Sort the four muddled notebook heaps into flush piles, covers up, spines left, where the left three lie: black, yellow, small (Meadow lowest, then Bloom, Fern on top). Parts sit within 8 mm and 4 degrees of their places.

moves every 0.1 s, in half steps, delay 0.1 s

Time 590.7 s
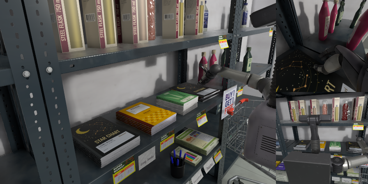C517 R606592585444572540563507577027t513520604i518559605m503559606r489560602e666573494

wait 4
R501496498
hold
hold
hold
R487498489
R474498478
R456498462
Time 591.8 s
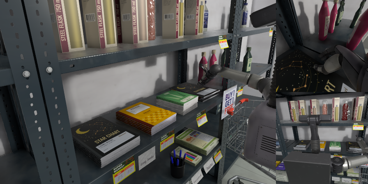C517 R606592585443572540563507577027t513520604i518559605m503559606r489560602e667573494

R447498454
R447498454
R455498462
R473500475
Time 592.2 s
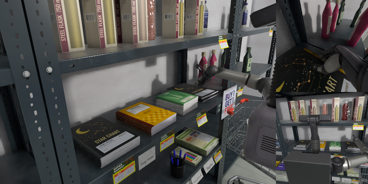C517 R598592579443572540564507577027t513520604i518559605m503559606r489561602e665573495

R488496487r500498500
R498476495
R496456500500498500500
R474458507500490500500
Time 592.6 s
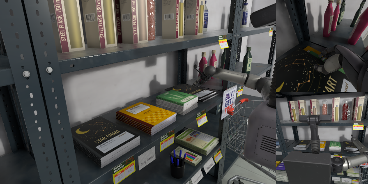C517 R595591576444572540563507577027t513520604i518559605m503559606r489560602e664573495

R446476514500480500500r500501500
R402492527500464500500r500501500e431500519
R369498536500452500500
R355500540502448501500
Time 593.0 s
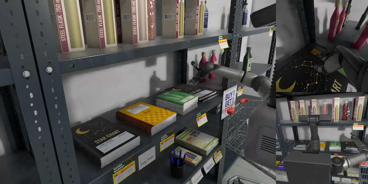C517 R587586578440572534555507583027t513520604i518559605m503559606r489559602e658571497

R357500538502450501500
R377498533502456501500
R403498526502466501500
R427500519502474501500
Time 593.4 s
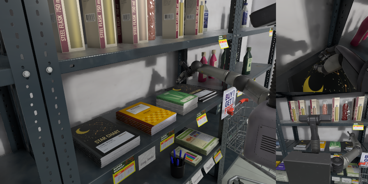C517 R563586585432572514528508596027t513520604i518559605m503559606r489560602e635570500

R453508510502484501500
R475518504
R494526500
R501528498
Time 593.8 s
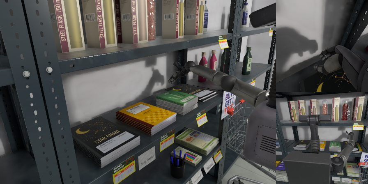C517 R553588587431572506516507598027t513520604i518559605m503559606r489560602e617569497

R510520491
R517510478
R531502463
R542498450
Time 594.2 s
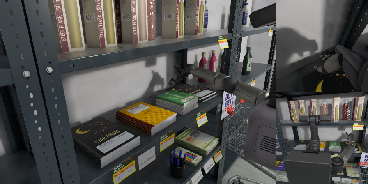C517 R554592586431572506516507598027t513520604i518559605m503559606r489560602e623571499

R543498448
R537498454r500499500
R521498467
hold
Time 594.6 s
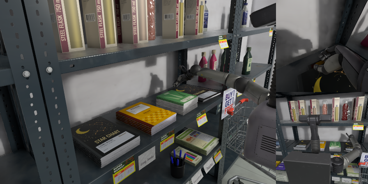C517 R560592579431572507517507598027t513520604i518559605m503559606r490560602e641573500

R503480493e502500501
R501458496497500501500r500498500e491494501
R516452485492514504500r500499500
R539462465482534508500
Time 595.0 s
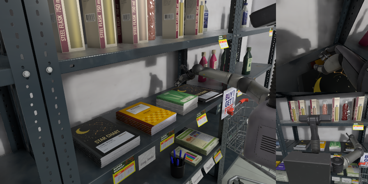C517 R562590577431572506517507598027t513520604i518559605m503559606r490560602e643573500

R575476436465566515500
R606484410449594523500
R629490390437612532500
R638494383434618539500
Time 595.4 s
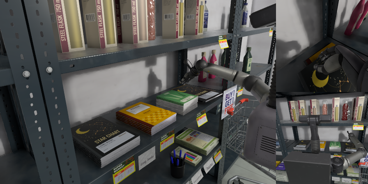C517 R572585568429568516545526585027t513520604i518559605m503559606r490559602e652571499

R639498379434618546500
R639504379436616551500
R639508379438612556500
R636514382443610560500
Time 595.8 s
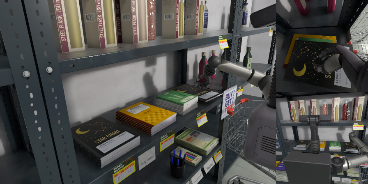C517 R595584549431560542572566524027t513520604i518559605m503559606r490559602e669571493

R615518398452594555500
R588520418463574546500
R553530449476544530500e559516439
R524544477488522515500e537508458
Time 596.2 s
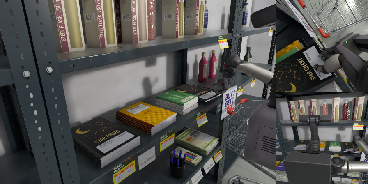C517 R616586532443553563543584467027t513520604i518559605m503559606r490559602e687575480

R505554493e522502476
R498554499e514504486
R497540501e508502490
Re504502495
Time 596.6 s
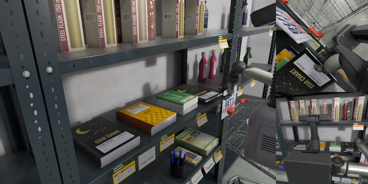C517 R620595529446553565534585459027t513520604i518559605m503559606r490559602e693576474

R498506499
hold
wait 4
R498500499
hold
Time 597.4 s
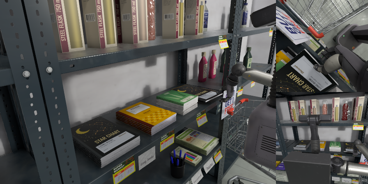C517 R620597529446553565534585459027t513520604i518559605m503559606r490559602e693576474

hold
R488500508
R478500518
R466500528
R462498533
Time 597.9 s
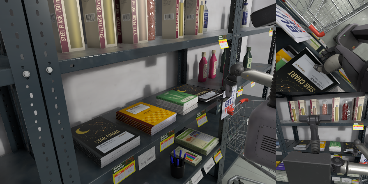C517 R618598531446553565534585459027t513520604i518559605m503559606r490559602e692576475

R465498530
R474498522504502501500
R488494510515502512500
R498488499531500526500
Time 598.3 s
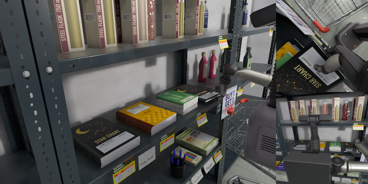C517 R612598536446552566533585460027t513520604i518559605m503559606r490559602e687575481

R508480490553500546500
R512474485568500558500e583520388
R511474483566500557500e575518385
R508476484555498546500t500503501i500495500m500499500
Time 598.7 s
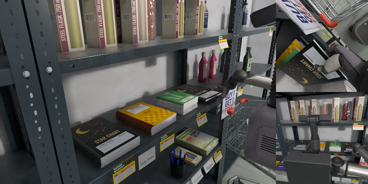C517 R613594536438521576513598483027t513520604i518560605m503559606r490560602e696578470

R502484488534498528500
R500490494518498515500t500504500i500500499
Rt500505500i500501500
Rt500506500i500502500
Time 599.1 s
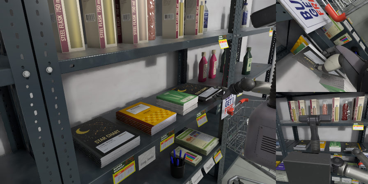C517 R614590534437488577492599509023t513523605i518558605m503559606r489560602e703580458

Rm500499499
Rt500505500
Rt500505500
Rt500505500
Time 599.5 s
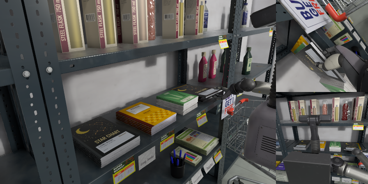C517 R614590534437487576492599509018t513529605i518560606m503560605r490560602e703580457

Rt500505500m500499500
Rt500505500
Rt500504498i500496499m500498499r500499500
Rt501514493i500489497m500495498r500497499
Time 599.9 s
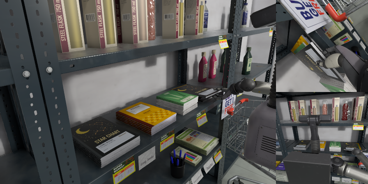C517 R614590534437488576492599509012t513535605i518560606m503560606r490560602e703580457

Rt503524486i499483495m500491497r500495499
Rt504528481i499480493m500489496r500494499
Rt504526483
Rm501491497
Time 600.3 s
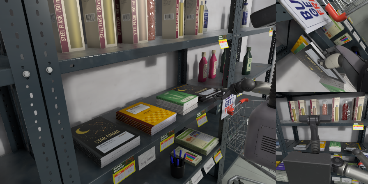C517 R614590534437488576492599509004t513540602i517556605m503557604r489557602e703580457

Rr501495499
R499498497500500500500
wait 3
R498494499
R498484499502500501500
R498470499503500503500
R499448497506500507500
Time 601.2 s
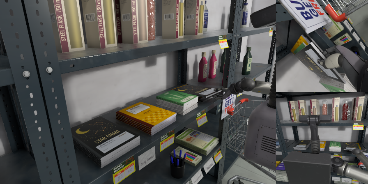C517 R614590534437488576493599509004t513540602i517556605m504557604r490556602e703580458

R499430497510500508500
R499414497512500509500
R499410497511500511500
R499420497511500511500
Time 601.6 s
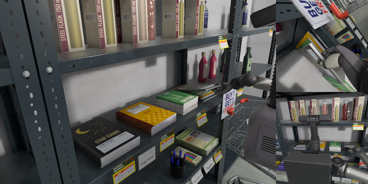C517 R614579534437483576490599513005t513539603i517556605m504557604r490555602e702580458

R499436497509500510500
R499458497
hold
hold
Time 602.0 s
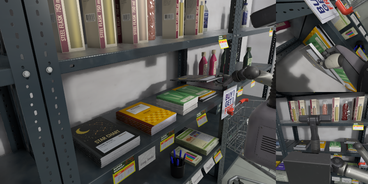C517 R614568534438477575485597518005t514539603i517556605m504557604r490555602e701581460

hold
hold
B499504500
B497515500
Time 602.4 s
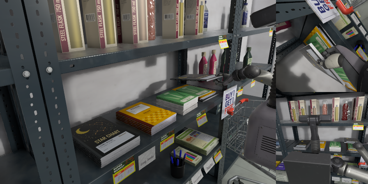C517 R614567534438477575485597518005t514539603i517556605m504557604r490555602e701581460

R497496497504500501500 B494531500
B491545500
B490553500
B489554500
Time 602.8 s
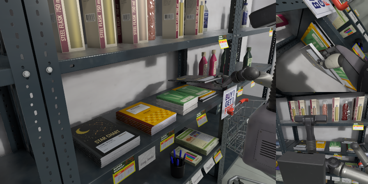C517 R608567525438476575485597518005t514539603i517556604m504557604r490555602e695581451

B490549500
B492539500
B496524500
hold
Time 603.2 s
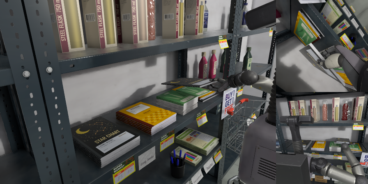C517 R596566506438476575485597519005t514539603i517556605m504557604r490555602e683581433

hold
hold
R499496497501500503500
hold
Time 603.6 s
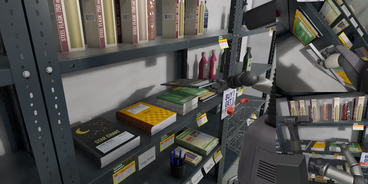C517 R595567506438476575485597518005t514539603i517556604m504557604r490555602e682581431

hold
hold
R466498487
R433498473
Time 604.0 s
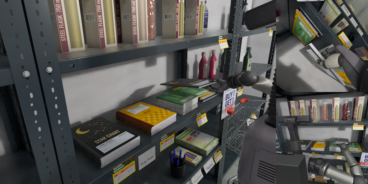C517 R595567505438476575484597518005t514539603i517556605m504557604r490555602e682581431

R392498457502498501500
R371498450
R356498440501496503500
R349496429501496503500
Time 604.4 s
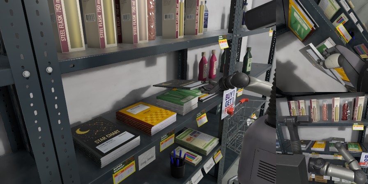C517 R580567500438476574485597518005t514539603i517556604m504557604r490555602e676578443

R352496417501496503500
R359496404501496503500
R366498390501496503500t503527483r500495498e334464579
R370496379501496503500e315466561
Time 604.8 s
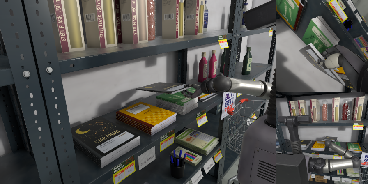C517 R558567489436476573484597518005t514539603i517556604m504557604r490555602e654571462

R368498367501496503500
R366496362501496503500
R367498358504494501500
R371498360
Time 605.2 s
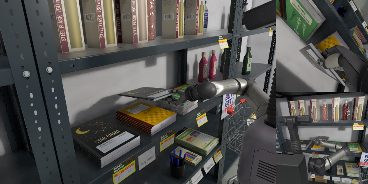C517 R535567469435476572484597517005t514539603i517556604m504557604r490555602e621564471

R382498358502494501500
R391502352e336452413
R404506340501494503500e359422385
R414510331e378408363
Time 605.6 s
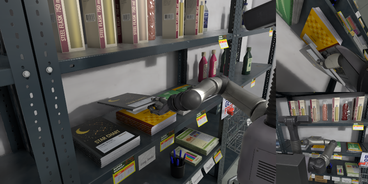C517 R511567443433477571484597517005t514539603i517556604m504557604r490555602e588558462

R430514333e396424354
R443518344501496503500e417444358
R459522376e438472385
R472528410500496500500e456494417
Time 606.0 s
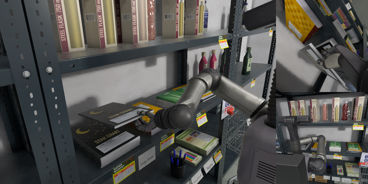C517 R497569415432476569483597517005t514539603i517555604m504557604r490555601e568544438

R486544452497498497500e469516458
R493558480492498493500e479526488
R497566497487498489500
R499564502488500487500
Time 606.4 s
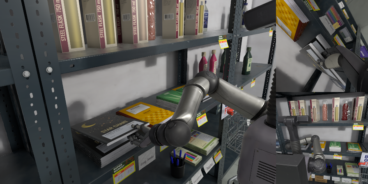C517 R493577403431479569485598515005t514539603i517555604m504556604r490555601e562545428

R501544503491500490500m500492498r500497499
Rt502521488i500487496m500495499
R501506498496500499500t500507497i500496499m500499500r500499500
Rt500499500i500501500m500501500r500501500
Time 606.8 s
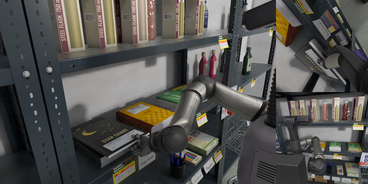C517 R492586404430488570491599509004t513539603i517555604m503556604r489555602e560549429

Rt500497500i500502500m500502500r500502500
Rt500496500i500503500m500503500r500503500
R500498500t500496500i500504500m500504500r500504500
Rt500486501i500506500m500507500r500506500
